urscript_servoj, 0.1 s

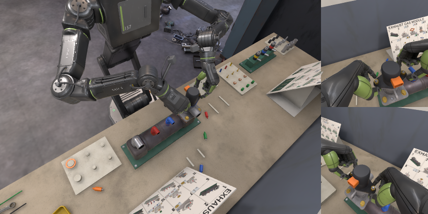R joints 66 37 -63 104 63 -64 55, 521 -43 209, -12 42 -90, 97 25 -1, 12, tips 15 28 124, 15 66 125, 7 43 74, -10 40 65, -21 39 58. L joints 66 39 -64 113 47 -73 81, 519 59 210, 3 -43 -90, -100 -8 0, 13, tips 16 -27 124, 15 -67 125, 6 -43 74, -10 -40 66, -22 -39 59. Torso joints 444. Base. Camera 769 -378 821, -40 35 -85, 58 81 6
servoj([1.1579, 0.6529, -1.0931, 1.8112, 1.0993, -1.1155, 0.9589]) # right
rq_move(223) # right
set_thumb([0.015, 0.028, 0.124]) # right
set_index([0.015, 0.066, 0.125]) # right
set_middle([0.007, 0.043, 0.074]) # right
set_ring([-0.010, 0.040, 0.065]) # right
set_little([-0.021, 0.039, 0.058]) # right
servoj([1.1495, 0.6731, -1.1211, 1.9652, 0.8153, -1.2753, 1.4139]) # left
rq_move(221) # left
set_thumb([0.016, -0.027, 0.124]) # left
set_index([0.015, -0.067, 0.125]) # left
set_middle([0.006, -0.043, 0.074]) # left
set_ring([-0.010, -0.040, 0.066]) # left
set_little([-0.022, -0.039, 0.059]) # left
set_torso([0.444])
set_base([0.000, 0.000, 0.0000])

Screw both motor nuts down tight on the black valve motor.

servoj([1.1769, 0.6222, -1.0698, 1.6303, 1.4295, -1.0810, 0.4514]) # right
rq_move(224) # right
set_index([0.015, 0.065, 0.125]) # right
set_middle([0.007, 0.044, 0.074]) # right
set_ring([-0.010, 0.040, 0.066]) # right
set_little([-0.022, 0.039, 0.059]) # right
servoj([1.1421, 0.5769, -1.1411, 2.0200, 0.6066, -1.5433, 1.7616]) # left
rq_move(223) # left
set_thumb([0.016, -0.028, 0.124]) # left
set_index([0.015, -0.066, 0.125]) # left
set_middle([0.006, -0.043, 0.075]) # left
set_ring([-0.010, -0.040, 0.065]) # left
set_little([-0.021, -0.039, 0.059]) # left
set_base([0.000, 0.000, 0.0001])
